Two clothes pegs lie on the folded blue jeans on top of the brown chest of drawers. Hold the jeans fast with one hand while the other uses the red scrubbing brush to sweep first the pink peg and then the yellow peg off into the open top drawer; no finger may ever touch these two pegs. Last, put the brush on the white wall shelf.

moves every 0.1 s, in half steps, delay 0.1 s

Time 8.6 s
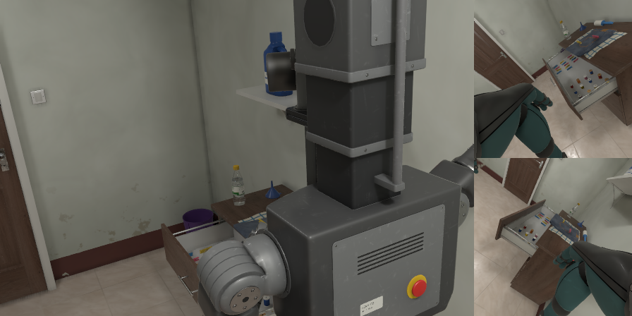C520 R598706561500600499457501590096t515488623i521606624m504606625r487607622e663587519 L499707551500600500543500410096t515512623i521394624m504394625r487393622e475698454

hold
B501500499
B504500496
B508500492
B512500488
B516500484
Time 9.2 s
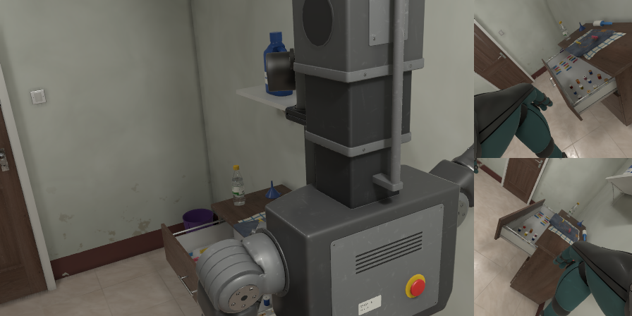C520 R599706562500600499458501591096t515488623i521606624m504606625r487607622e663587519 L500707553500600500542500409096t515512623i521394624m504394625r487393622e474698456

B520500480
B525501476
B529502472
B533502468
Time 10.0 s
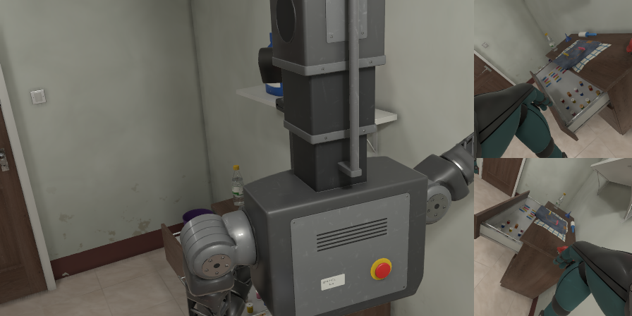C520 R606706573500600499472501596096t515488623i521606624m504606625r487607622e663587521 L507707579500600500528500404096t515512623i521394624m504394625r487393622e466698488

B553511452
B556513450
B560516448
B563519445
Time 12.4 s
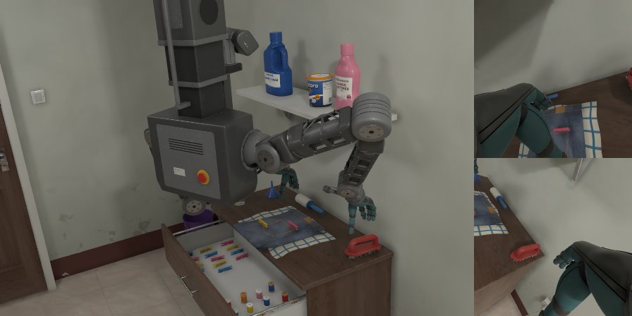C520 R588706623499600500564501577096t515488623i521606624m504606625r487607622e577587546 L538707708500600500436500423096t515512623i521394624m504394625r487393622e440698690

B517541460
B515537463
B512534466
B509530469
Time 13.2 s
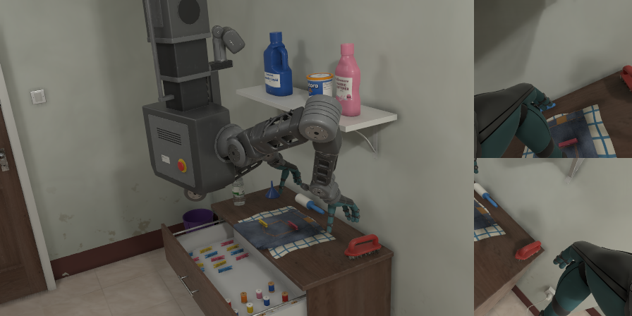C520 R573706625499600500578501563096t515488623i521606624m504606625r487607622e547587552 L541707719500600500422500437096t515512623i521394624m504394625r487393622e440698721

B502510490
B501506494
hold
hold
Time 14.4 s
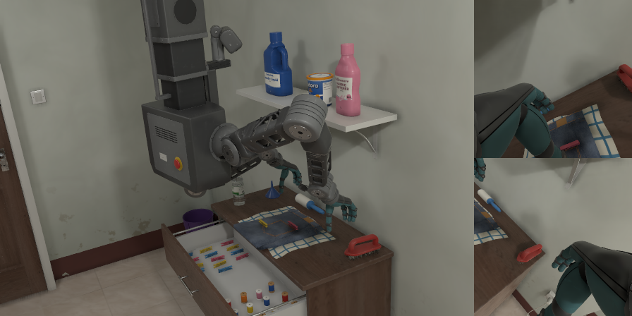C520 R572704624501600505574496568080t515499624i521593626m504595625r488595622e537586551 L540708722500600500418500443080t515501624i521407626m504405625r488405622e440697729

R528486485516464497500t500512500i500489500m500488500r500488500 L502516520500514500500t500488500i500511500m500512500r500512500e485492539
R530492488516466497500t500512500i500489500m500488500r500488500 L500518520500516500500t500488500i500511500m500512500r500512500e484494534
R531496492516466497500i500496500m500498500r500495500 L500520522500516500500t500489500i500512500m500512500r500512500
R529502501518466497500t500501500i500496500m500496500r500496500 L499522525500518500500t500491500i500512500m500512500r500512500
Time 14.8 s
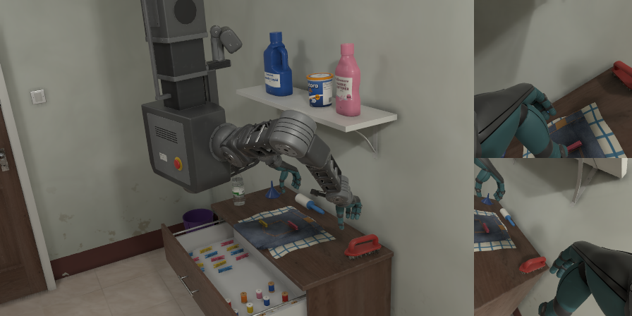C520 R579701621501599516555486582051t515514625i521579626m504580625r488580622e527595541 L541711726500600500413500452050t515486625i521421626m504420625r488420622e437695737

R532506506518466497500t500501500i500497500m500498500 L501522528500520500500t500491500i500513500m500512500r500512500
R532518518520466496500t501517497i500488498m500493499 L500524535500524500500t500490500i500506500m500505500r500505500
R532528529517466495500t500502500i500499500m500498500 L502528540500526500500t500491500i500505500m500505500r500505500
R531546547517468493500i500503500 L499534547500530500500t501493498i500507498m500504499
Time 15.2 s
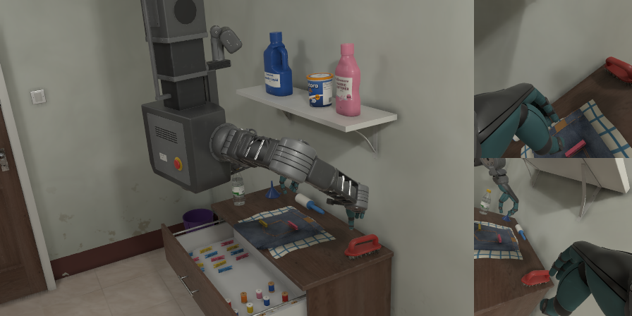C520 R585703623498596529533473591038t515521624i521572625m504575625r488576622e528611537 L541716731500600500406500465024t515474625i521436626m504434625r488434622e433694743

R530560563515472491500 L500538551500534500500t500497500i500502500m500503500
R527570576511478492500m500501500 L498538553500536500500t500491497i500505498m500503499
R524572581506482491500 L498536551500534500500t499501500i500498500m500500501
R520572584502488491500 L497534547500532500500t500502501
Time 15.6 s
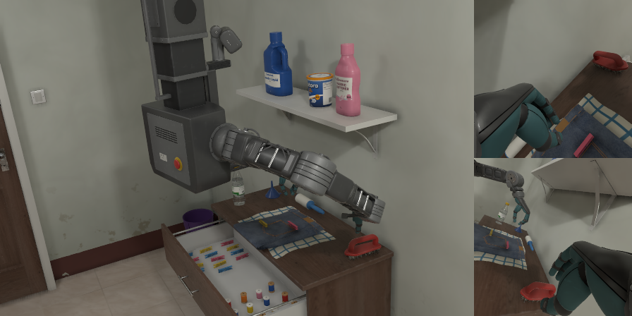C520 R591714635496592538512463592041t515519624i521575625m504575625r488576622e543623545 L541724741499600501401500487012t515466624i521440625m504438625r488437622e428691751

R518572586498490492500 L496534545498532500500m500499500
R519568588492490491500 L497532547498532500500t500502501
R522564592490488492500e555542585 L497530549500532500500
R526556593486484492500 L497532549500532500500
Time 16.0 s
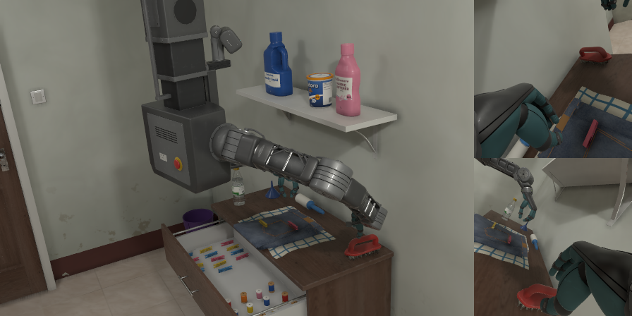C520 R595729653498593537502463593042t515519624i521575625m504575625r488576622e556634560 L540731751499600500401499510015t515468624i521438625m504438625r488437622e427686757

R532548594482480493500 L498534551500532502500
R537536587478476494500 L497532549500532502500
R541522574477472494500 L496528544500528500500
R537508554477474496500 L496526533500524500500
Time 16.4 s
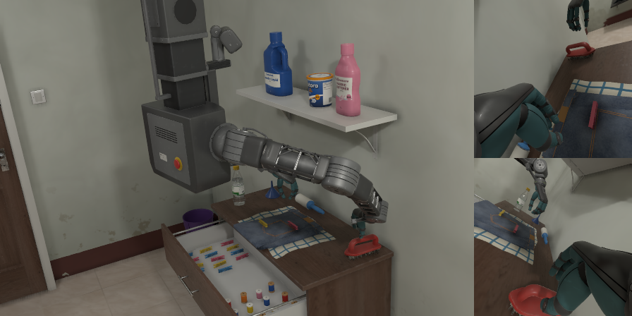C520 R601739671498597526487474596042t515519624i521575625m504575625r488576622e567641582 L540737761498600501405498532016t515469625i521438625m504438625r488437622e430682762

R531500537481478497500 L499520525500518502500
R523496522485482499500 L499514516500512502500
R515496513489486498500 L498508511500508500500
R507496507 L497504507
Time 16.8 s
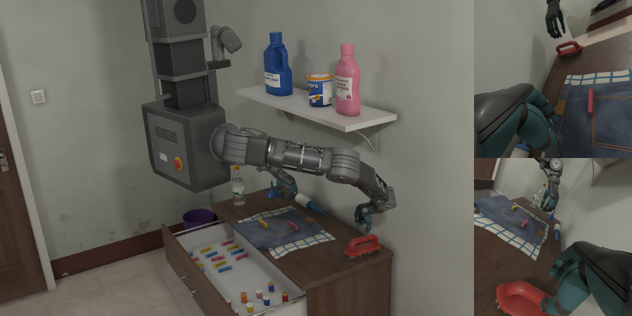C520 R608740679496599512470487595042t515519624i521575625m504575625r488576622e572640600 L539741767498600501411498545016t515469625i521438625m504438625r488437622e433680763

L498502502
hold
hold
R496522503
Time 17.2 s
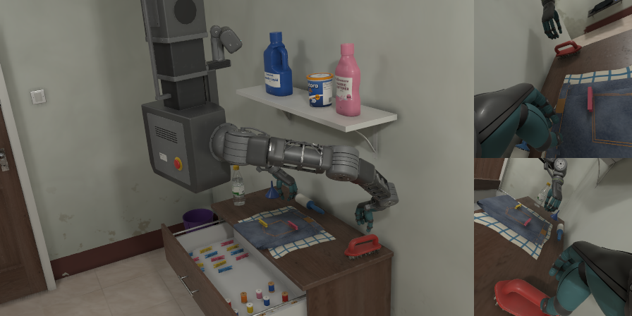C520 R609739680497599510467490594042t515519624i521575625m504575625r488576622e572640603 L539742768498600501411498546016t515469625i521438625m504438625r488437622e433680763

R493544505498502500500
R489568508
R494576509
R497568507
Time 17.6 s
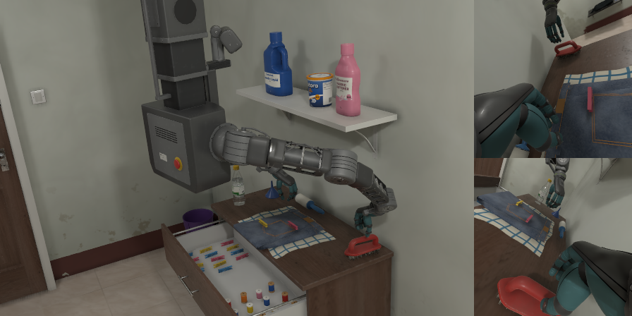C520 R608747681496600509468490594042t515519624i521575625m504575625r488576622e571645606 L539742768498600501411498546016t515469625i521438625m504438625r488437622e433680763

R499550504t500504500i500495500m500495500r500495500
R500532502
R500522502i500499500m500499500
R500512502t500508498i500497499m500499499
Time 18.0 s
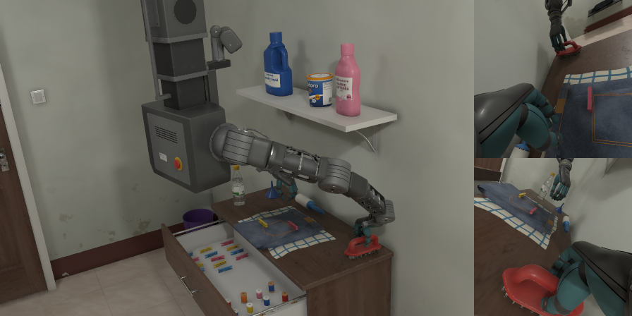C520 R607758682496600509468490594035t515522624i521571625m504572625r488572622e567655613 L539742768498600501411498546016t515469625i521438625m504438625r488437622e433680763

Rt500503500i500498500m500499500
Rt501508498i500495499m500496499
Rt501512497i500492499m500495499
Rt500496501i500502501m500500501
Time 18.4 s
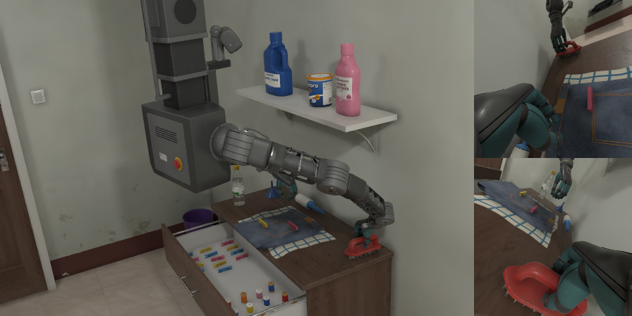C520 R607760682497600509468490594027t515527624i521568625m504570625r488571622e567656615 L539742768498600501411498546016t515469625i521438625m504438625r488437622e433680763

Rt499491502m500502501
Rt499497502i500498501m500496501r500495500
Rm500495500
Rt500505500i500493500m500495500r500495500
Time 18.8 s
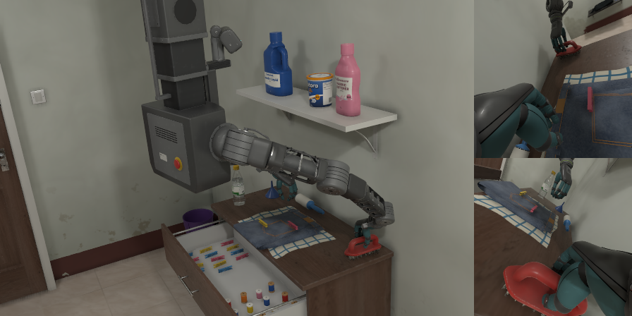C520 R607760682497600509468490594028t515526624i521568626m504568625r488570622e567656615 L539742768498600501411498546016t515469625i521438625m504438625r488437622e433680763

Rt500505500i500494500m500495500r500495500
Rt500504500i500494500m500495500r500495500
Rt500504500i500493500m500495500r500495500
Rt500504500i500493500m500495500r500494500
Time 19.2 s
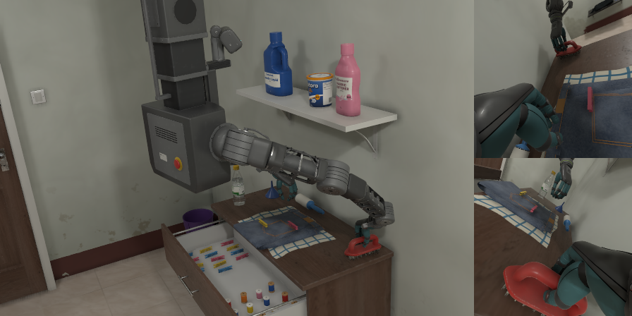C520 R607760682497600509468490594013t515532624i521559626m504561626r488563622e567656615 L539742768498600501411498546016t515469625i521438625m504438625r488437622e433680763

Rt500504500i500493499m500495500r500494500
Rt500499500i500498499m500494500r500494500
Rm500494500r500494500
Rt501507498i499494498m500500499r500493500
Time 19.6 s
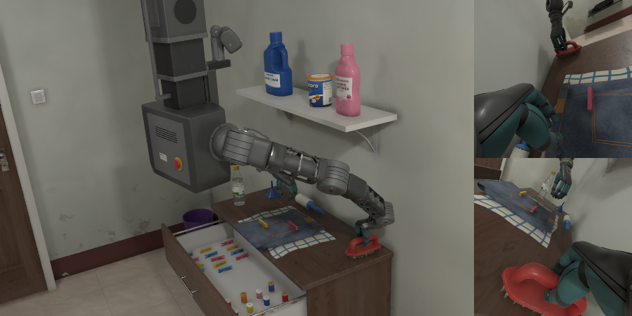C520 R607760682497600509468490594008t515532625i521556626m504554626r488555622e567656615 L539742768498600501411498546016t515469625i521438625m504438625r488437622e433680763

Rt501514496i499491497m500500498
Rt502520494i499488496m500499498r500497498
Rt502519494i499488496r501496498
Rt501517494m500498499
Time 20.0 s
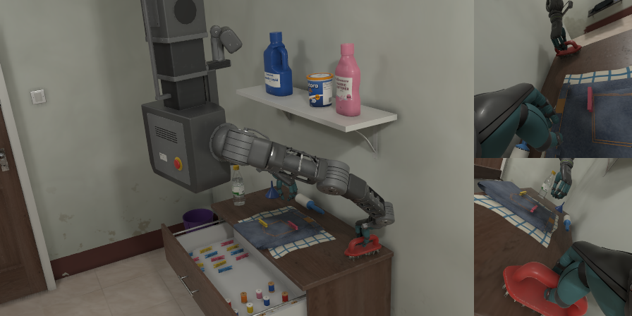C520 R607760682497600509468490594003t515536624i521555626m504552624r487551622e567656615 L539742768498600501411498546016t515469625i521438625m504438625r488437622e433680763

Ri499486495r501497499
Rt501515495r501496498
hold
hold
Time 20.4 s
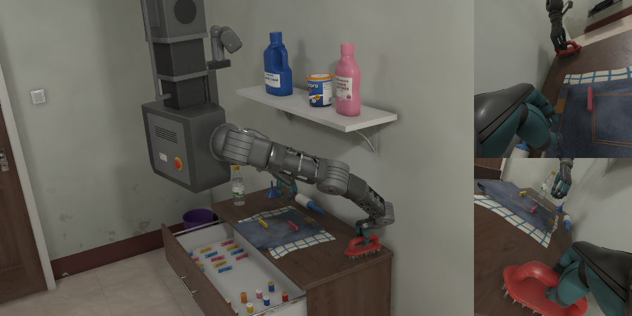C520 R607760682497600509468490594001t515537623i521556626m504550623r488550622e567656615 L539742768498600501411498546016t515469625i521438625m504438625r488437622e433680763

R499490504500504500500 L501506504500504500500
R494480509500510500500 L500512508500506500500
R488474521502520500500 L500516510500508500500
R478472533502526500500 L500518512502508500500
R463474550502532500500 L500518512500508500500
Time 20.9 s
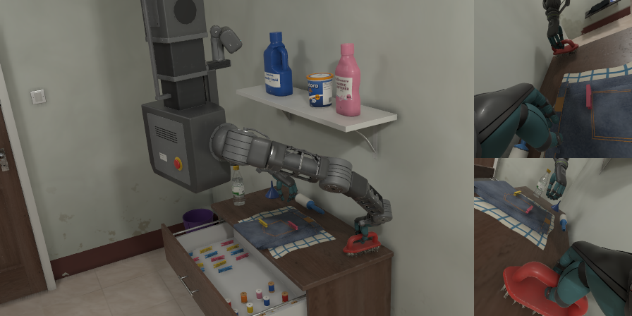C520 R606757684497599510475490596001t515537623i521556626m504550623r488550622e569652610 L539744769498600501413498549016t515469625i521438625m504438625r488437622e435680763

R455476562502536500500 L502518512500508500500
R450480567502538502500 L502518512500506500500
R446482569502538502500t500514496r500497499 L500518510500506500500
R444484572502538500500 L500514510500506500500
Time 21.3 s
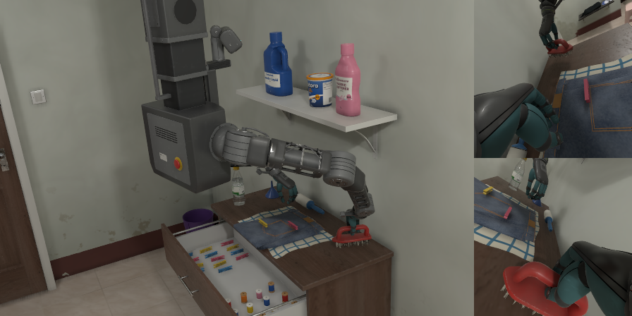C520 R598752695500599511499489599001t515537623i521556626m504550623r488550622e571645608 L539748771498600501416498554016t515469625i521438625m504438625r488437622e438680762

R444488572502538500500 L500512510502506500500
R444490572502538500500 L500512510502506500500
R443490572502538500500 L500514508500506500500
R443490574502540500500e489508559 L500514508
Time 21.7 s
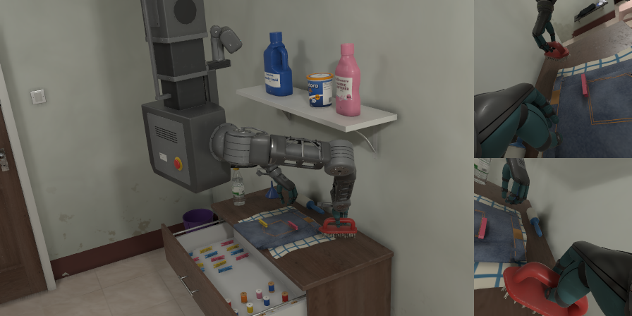C520 R586750710503599512526488596002t515536624i521555626m504550623r487550622e572640619 L539751773498600502418498558016t515469625i521438625m504438625r488437622e440679761

R443492574502540500500 L502514508500504500500
R440496570502538500500 L502512508500506500500
R441496572502538498500 L502512508500506500500
R443498572502540498500 L500512510500506500500
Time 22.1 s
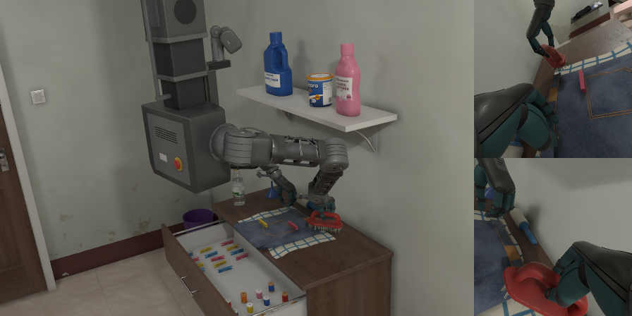C520 R575748725506599512551486585002t515536624i521555626m504550623r487550622e569643631 L539754775498600501420498561016t515469625i521438625m504438625r488437622e444679761

R442498570502538498500e456534578 L497516507
R450498560502534498500e455536564 L499514506500504500500
R459498551502528498500e458540547 L502512508502504500500
R470502534500522500500e465536531 L503510507502506500500
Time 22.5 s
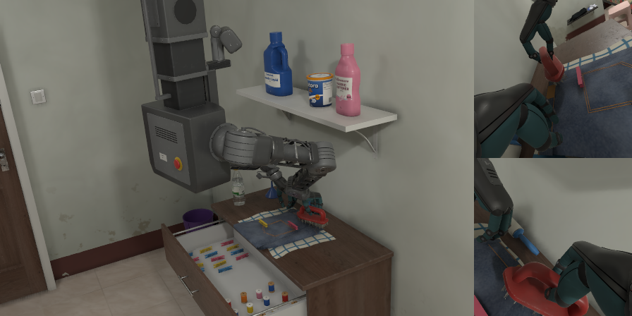C520 R563748739511599511571485568002t515536624i521555626m504550623r487550622e561650645 L539756777498600501422498563016t515469625i521438625m504438625r488437622e447678760

R478502523500516500500e474522525 L501508504
R490500512 L500504502
hold
hold
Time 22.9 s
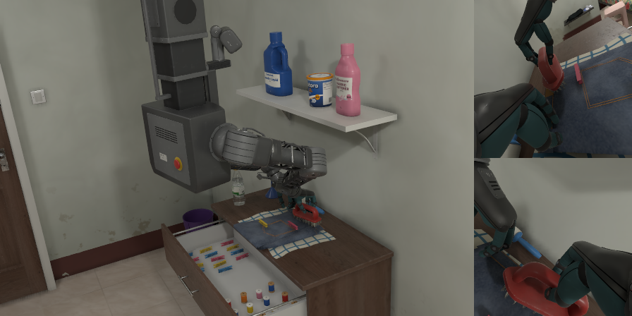C520 R559748744512599510579484559002t515536624i521555626m504550623r487550622e555655651 L539758778498600502424498565016t515469625i521438625m504438625r488437622e449677759

hold
hold
L500502500
L500516500
L500528500
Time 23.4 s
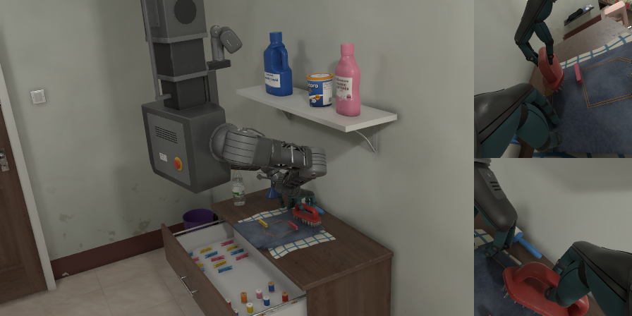C520 R559748744512599510579484559002t515536624i521555626m504550623r487550622e555655651 L539758778498600502424497565016t515469625i521438625m504438625r488437622e449677759

L500530500
Rt500515495r501496498 L500522500
L500516502i500499501
R500500500500502500500 L498516498
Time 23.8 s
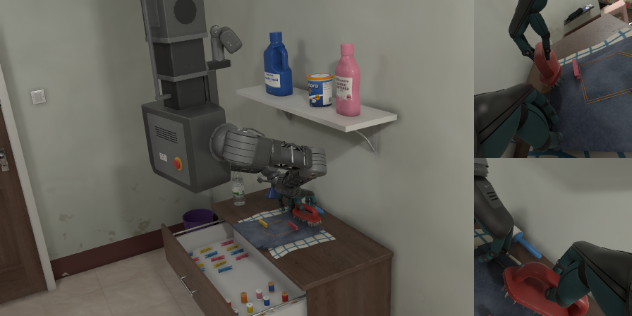C520 R559748744512599510579484559002t515536624i521555626m504550623r487550622e555655651 L540762778499600502424498565016t517469625i521439625m504438625r488437622e453677757

R500500498 L495512497t497499500
L493510497t496499499i500497501
Lt496499499
Li500496501
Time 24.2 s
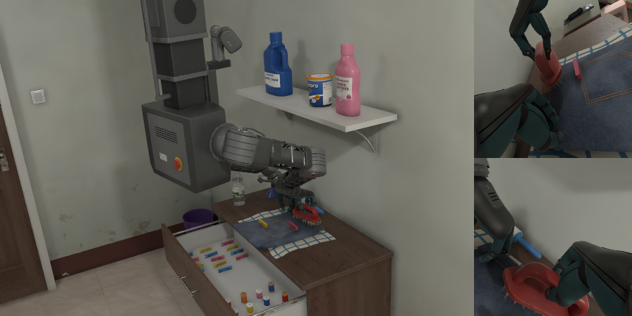C520 R559748744513599510579484559002t514536624i521555626m504550623r488550621e555655651 L540762778499600502424498565015t516469624i521440625m504438625r488437622e453677757

hold
L494510499500500502500t501500501
Li500495502
Lm500500501
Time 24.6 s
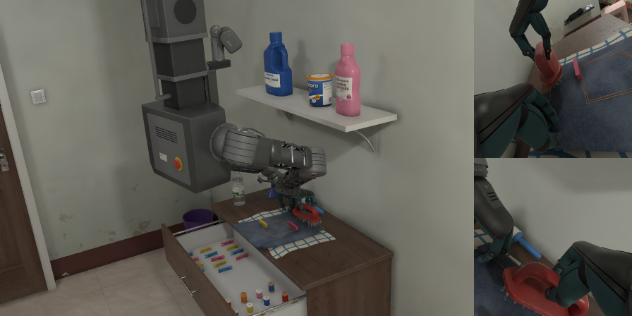C520 R559748744513599510579484559002t514536624i521555626m504550623r488550621e555655651 L540762778499600501424498565014t514468624i521440625m504438625r488437622e453677757

Lt502501500i500494502
R496510501500502502500 L495510497
R492518500501502504500
R478516490 Li500493501
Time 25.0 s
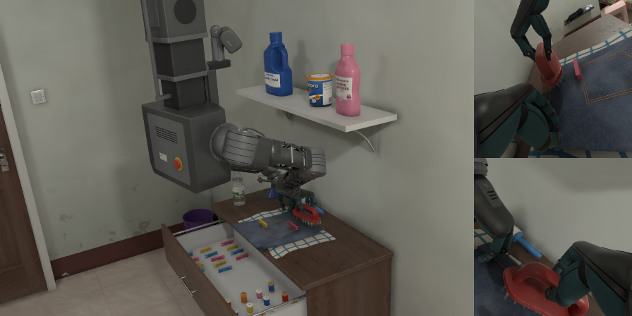C520 R558749744512599510580485558002t514536624i521555626m504550623r488550621e555655651 L540762778499600501424498565015t515469624i521440625m504438626r488437622e453677757

R465506476 Lt499500500
R448502461500502500500e508502486 Li500493501
R436500453e508502486 Lm500500499
R429500450500504500500e504508487 Li500494502
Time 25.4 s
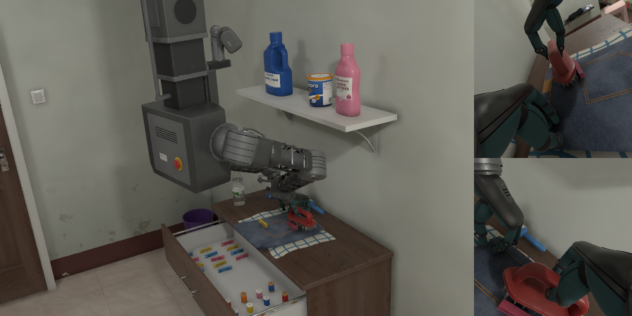C520 R550751739511599510581485557002t514536624i521555626m504550623r488550621e555657649 L540762778499600502424498565016t515469624i521438625m504438625r488437622e453677757

R429500446498506500500e498526478 Li500494502
R429500446498508500500t500513496e491538473 Lm500500501
R427500449500512500500e486538480
R425502451500514500500e482532493
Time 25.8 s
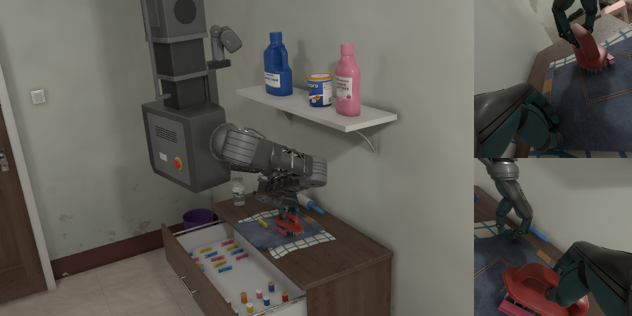C520 R536751729512599509583485554002t514536624i521555626m504550623r488550621e555662645 L540762778499600501424498565016t515469624i521438625m504438625r488437622e454676757

R426502453500516500500e478530502
R426500453500518500500e472532505
R424500455500522500500e465536507 Li501493502
R421502458498524500500e457540510 Lm500499500
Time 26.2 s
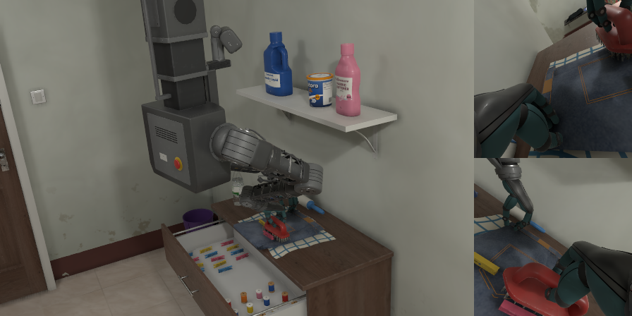C520 R521751719513599508589485543002t514536624i521555626m504550623r488550621e551668644 L540762778499600501424498565016t515469624i521438625m504438625r488437622e453677757

R421502462498526500500i499485494e452540513
R429500467498524500500e452536513
R440500473500522500500e455532511 Li500494501
R453502480500518500500e463524509 Li500494501
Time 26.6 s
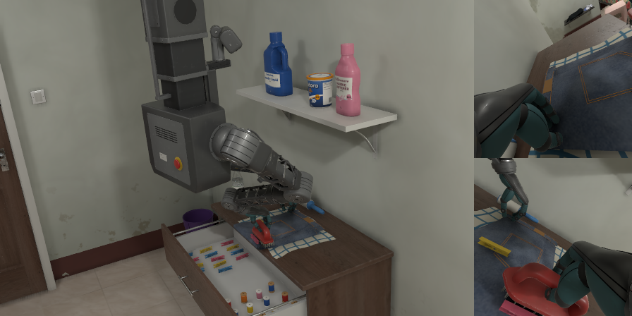C520 R505751712514599506595485527002t514536624i520554626m504550623r488550621e541676646 L540762778499600501424498565016t515469624i521438626m504437625r488437622e454677757

R463502487500514500500
R472500491498512500500
R478498494498508500500 Lm500501500
R491488506500502500500
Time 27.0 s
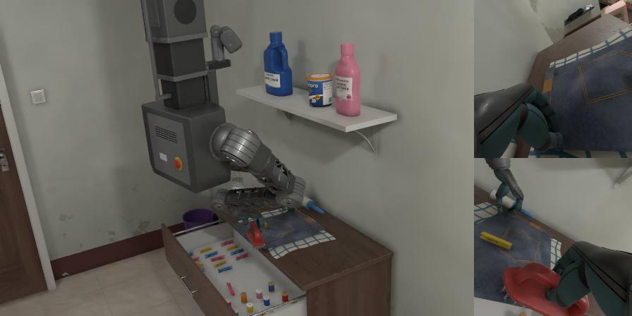C520 R498751710514599504597485517002t514536624i520554626m504550623r488550621e534680648 L540762778499600501424498565016t515469624i521438625m504437625r488437622e454677757

R506478523500496500500
R527468554500486500500
R540464582500478500500t501515496i500487495e526458532
R549466598500474500500e525452536
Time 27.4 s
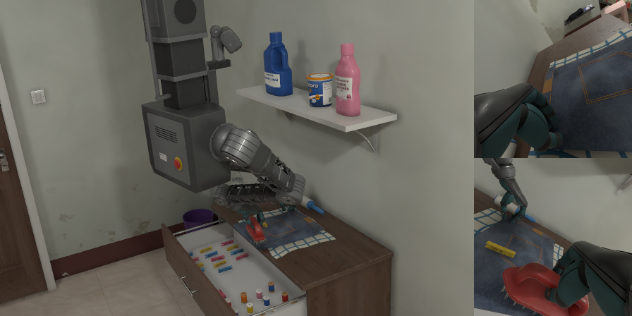C520 R501746717514599505596485523002t514535624i521554626m504550623r488550621e535679650 L540762778499600501424498565016t515469624i521438625m504438625r488437622e454677757

R550474602500474500500
R550484602500474502500t502516495i498488496e503482516
R549492605500472502500e489506504
R549502605502472500500e474520501
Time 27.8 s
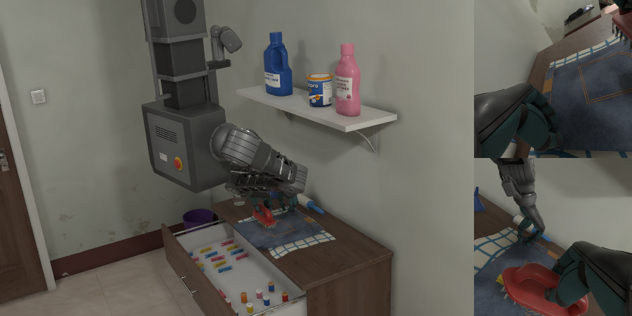C520 R511742738512599507591486540003t514535624i522554626m504550623r488550621e538671657 L540762778499600501424498565016t515469624i521438625m504438625r488437622e453677757

R546512601502472500500e463524507 Lm500499500
R539522584502478500500e457524510
R525530565502482500500e458516516
R511532539
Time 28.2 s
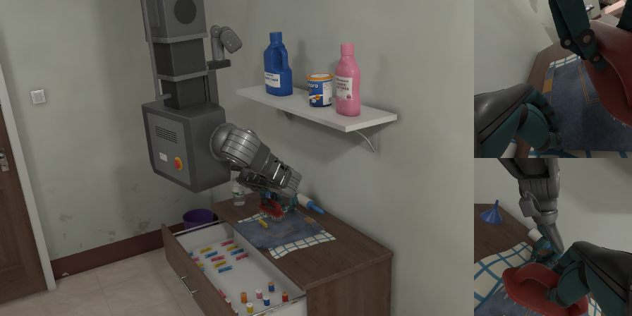C520 R520744758511599509582486555003t515535624i522555627m504550623r488550621e531675658 L540762778499600501424498565016t515469624i521438625m504438625r488437622e454677757

R504530522500494500500
R499522506
hold
R498502498502500500500
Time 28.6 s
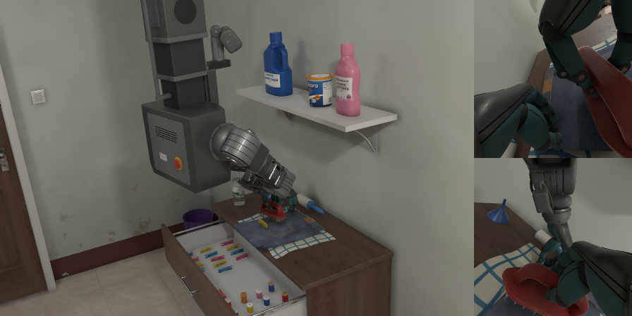C520 R521749763511599509580486558003t515535624i522555627m504550623r488550621e525676661 L540762778499600501424498565016t515469624i521438625m504437625r488437622e454677757

R500500498 Li500494502
hold
R500500498
R497506496
